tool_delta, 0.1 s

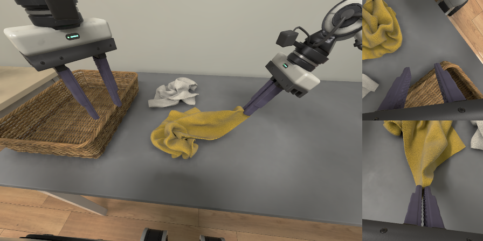R 221 284 323, -38 93 4, 7 -2 100, 5. L -185 205 246, 0 100 -1, -62 -1 -78, 50. Base. Head 6 46. Camera 1171, 0 72 70, 100 0 0

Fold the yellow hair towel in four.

R483493491500502502502 L505473502502502490500 B500500500
